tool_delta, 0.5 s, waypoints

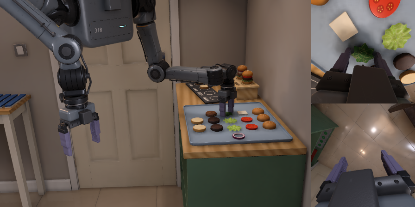R -244 414 864, 0 100 0, -64 0 -77, 94. L 324 580 1498, 0 100 0, -67 0 -74, 66. Base. Camera 1460, -2 33 95, 100 6 0

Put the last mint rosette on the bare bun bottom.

R500500500 L499499502500500500492 B500500500
